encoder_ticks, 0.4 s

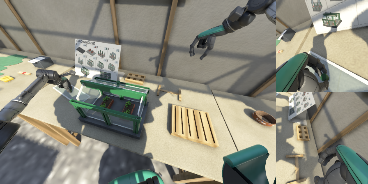R joints 113 80 -83 88 99 -76 -11, 521 -438 313, 0 0 -100, 94 34 0, 34, tips 14 22 124, 24 71 126, 6 71 125, -10 40 66, -22 39 60. L joints 71 22 -43 35 34 -53 21, 738 326 25, -1 1 -100, -97 -24 0, 15, tips 15 -30 124, 24 -61 126, 6 -60 125, -10 -40 66, -21 -39 60. Torso joints 239. Base. Head -14 37. Camera 141 -22 495, 69 -20 -69, -25 -97 3
3332,2957,1107,3049,3171,1183,1926,34,14,22,124,24,71,126,6,71,125,-10,40,66,-22,39,60,2854,2300,1553,2447,2440,1441,2292,15,15,-30,124,24,-61,126,6,-60,125,-10,-40,66,-21,-39,60,239,0,0,2048,1885,2466

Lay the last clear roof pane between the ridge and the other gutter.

3333,2957,1107,3049,3171,1183,1926,34,15,22,124,24,71,126,6,71,125,-10,40,66,-21,39,60,2854,2300,1553,2448,2440,1441,2292,1,16,-37,122,23,-56,124,6,-56,124,-10,-40,63,-21,-39,57,239,0,0,2048,1885,2466
